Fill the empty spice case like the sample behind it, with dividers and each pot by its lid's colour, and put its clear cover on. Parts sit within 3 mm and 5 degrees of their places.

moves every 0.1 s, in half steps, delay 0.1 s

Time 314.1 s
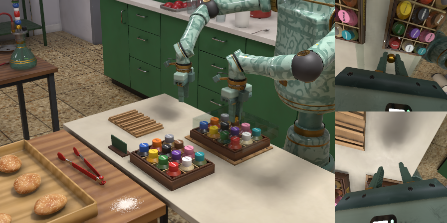C525 R516709730500600500540500592043e546625789 L562697652501600499577500564021e603626597

L502500601501502502500
L501508593502504501500
L501534568
L500556537
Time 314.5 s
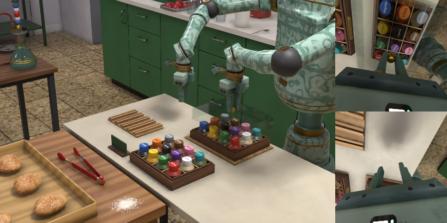C525 R516709730500600500540500592043e546625789 L562699675500600499579500562021e592628612

L502554514
L502538501
L501518498
hold
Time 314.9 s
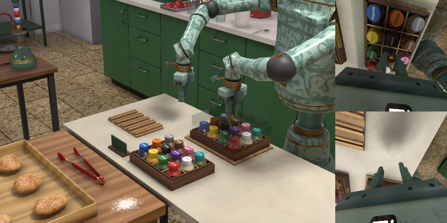C525 R516709730500600500540500592043e546625789 L562710680500600500579500561021e591636617

hold
L499504498
L499510496
L498512499
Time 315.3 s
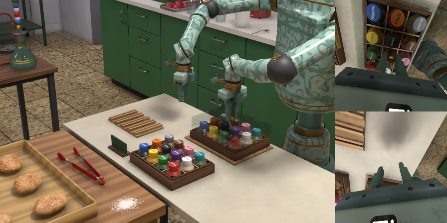C525 R516709730500600500540500592043e546625789 L562711679500600500579500561021e592637617

L496510501
L499508502
L501508502
L502504499
